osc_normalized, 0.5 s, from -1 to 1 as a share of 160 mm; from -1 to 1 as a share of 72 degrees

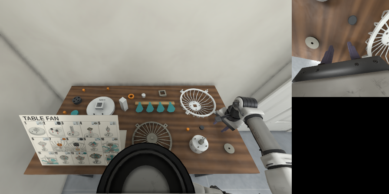R 528 -429 63, -1 0 -100, 88 48 -1, 44. Base. Head 0 52. Camera 246 0 697, 62 0 -78, 0 -100 0

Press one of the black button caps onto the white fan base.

[0.029, 0.105, -0.017, -0.001, -0.003, -0.253, 0.19, 0.000, 0.000, 0.000, 0.000, 0.000]
